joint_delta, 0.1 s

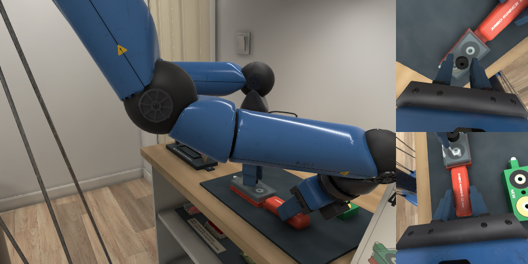R joints 22 20 60 37 -102 61, 493 -245 32, -9 67 -74, 99 12 0, 33. L joints -40 28 61 0 -90 167, 479 -122 52, 0 0 -100, -80 -60 0, 35. Torso joints 810. Base. Camera 123 -668 364, 36 88 -30, 92 -38 -2

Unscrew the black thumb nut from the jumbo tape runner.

R500500499500500500467 L500500500500499499505 B500500500
